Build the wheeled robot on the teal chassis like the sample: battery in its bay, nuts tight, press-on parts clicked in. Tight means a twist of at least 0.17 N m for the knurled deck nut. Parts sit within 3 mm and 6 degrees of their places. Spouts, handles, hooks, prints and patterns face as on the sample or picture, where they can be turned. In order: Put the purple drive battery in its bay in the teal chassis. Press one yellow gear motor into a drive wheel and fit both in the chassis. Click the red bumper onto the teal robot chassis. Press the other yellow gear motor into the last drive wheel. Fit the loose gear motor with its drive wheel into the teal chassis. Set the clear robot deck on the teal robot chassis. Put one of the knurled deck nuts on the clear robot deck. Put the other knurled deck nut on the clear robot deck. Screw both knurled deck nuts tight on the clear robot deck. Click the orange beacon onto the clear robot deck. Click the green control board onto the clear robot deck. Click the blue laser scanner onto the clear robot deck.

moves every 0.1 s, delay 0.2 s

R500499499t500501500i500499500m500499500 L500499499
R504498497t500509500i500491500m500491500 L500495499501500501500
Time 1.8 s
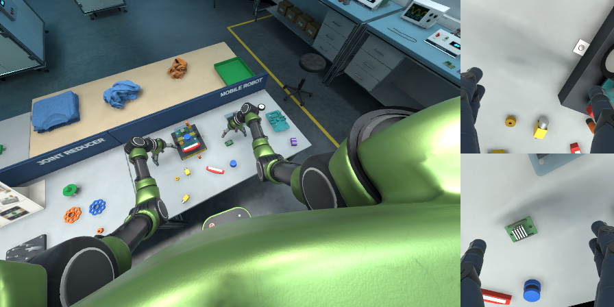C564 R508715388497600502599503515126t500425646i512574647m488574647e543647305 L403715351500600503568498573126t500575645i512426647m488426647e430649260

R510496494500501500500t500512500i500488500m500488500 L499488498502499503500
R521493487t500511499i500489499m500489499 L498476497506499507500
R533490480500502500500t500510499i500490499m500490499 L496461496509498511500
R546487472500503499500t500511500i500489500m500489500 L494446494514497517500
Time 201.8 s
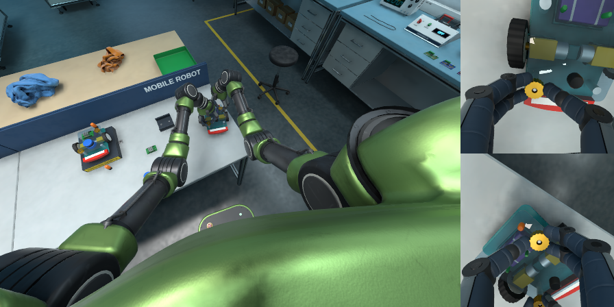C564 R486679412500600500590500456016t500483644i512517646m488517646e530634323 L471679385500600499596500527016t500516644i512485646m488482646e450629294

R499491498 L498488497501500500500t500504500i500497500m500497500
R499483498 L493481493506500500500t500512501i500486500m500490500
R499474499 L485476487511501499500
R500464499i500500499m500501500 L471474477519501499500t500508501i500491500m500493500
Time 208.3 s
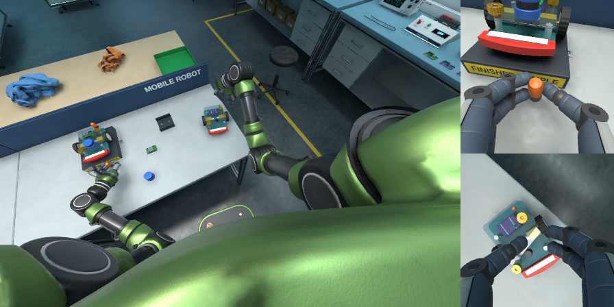C564 R499654398499594534598508480023t500479645i512520646m488520646e539647305 L352680323451544575584500555011t500513645i512485646m488484647e442656231

R554497437541473495500 L575475523501508500500
R547497445536477496500 L577478526501508500500
R535497457528482497500 L577480528501508500500
R525497470520488498500 L577482530500508500500
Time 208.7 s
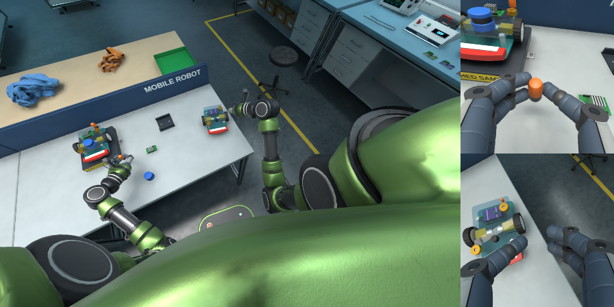C564 R516652380487570570599505514023t500479645i512520646m488520646e550656269 L374672330456544578587501548011t500513645i512485646m488485647e451656226

R514498483512493499500 L576484533500509499500
L575485536500509499500
L574487538501508500500
L573488541501508500500
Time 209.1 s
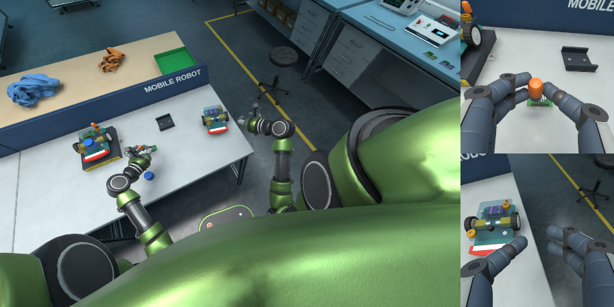C564 R522652373479557579597500525023t500479645i512520646m488520646e550655255 L399667341463544582591500541011t500513645i512485646m488485647e453655220

L571489544501508500500
L570490547500508500500t500488496m500514495
L568492549500508499500
L567493551500508499500
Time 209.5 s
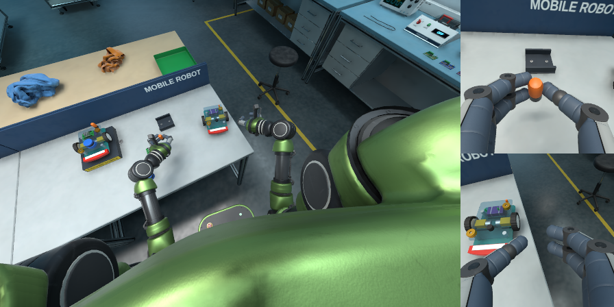C564 R522652373479557579597500525023t500479645i512520646m488520646e550655254 L421664355470544585594500533011t500513645i512485646m488485647e448656222

L565494554501508499500
L564495556501508500500
L562497557500508500500
L561498558500508500500
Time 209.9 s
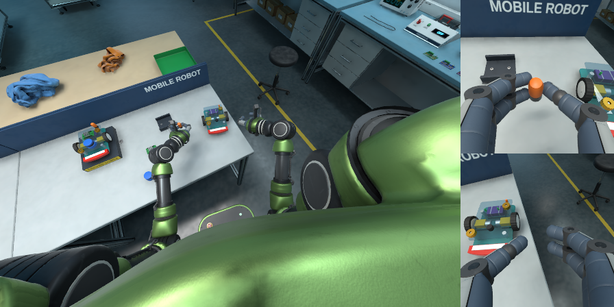C564 R522652373479557579597500525023t500479645i512520646m488520646e550655254 L442662373477544587597500526011t500513645i512485646m488485647e445656236

L559500560500507500500
L558500561500507500500
L557502561500507500500
L555504560500507500500
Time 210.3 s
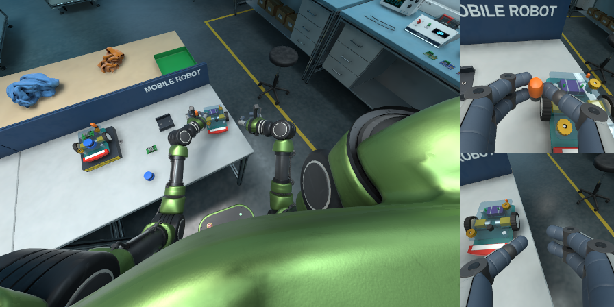C564 R522652372479557579597500525023t500479645i512520646m488520646e550655254 L462662392484544588598500518011t500513645i512485646m488485647e448653254

L550510556500506499500
R500499498 L543515549500506499500
L532519537
L522520526500503500500
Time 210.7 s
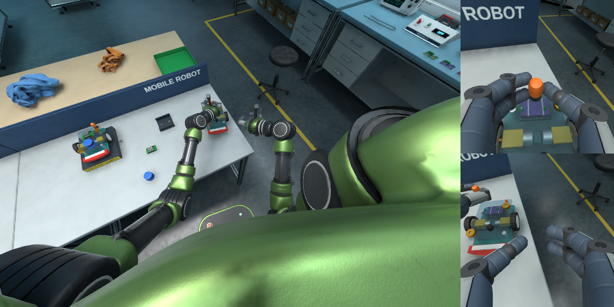C564 R522652372479557579597500525023t500479645i512520646m488520646e550655253 L478665410490544589599500511011t500513645i512485646m488485647e453645273

L511518514
L505515506
L501510501
hold
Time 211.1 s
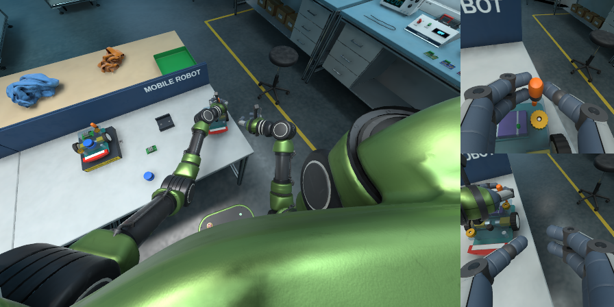C564 R522652372479557579597500525023t500479645i512520646m488520646e550655253 L484671417492544589600500509011t500513645i512485646m488485647e455640281

hold
Lt500488495i500508497m500514494
hold
hold
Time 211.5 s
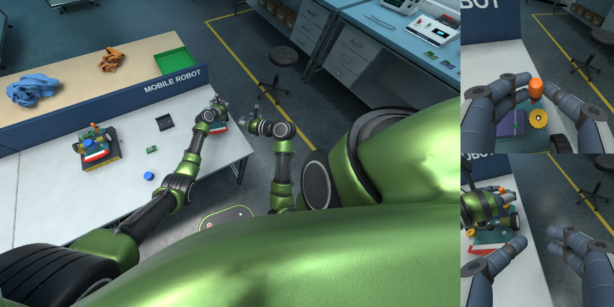C564 R522652372479557579597500525023t500479645i512520646m488520646e550655253 L484672418492544589600500509011t500513645i512485646m488485647e456640281

hold
hold
R499499499 L498499498
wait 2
R499500498
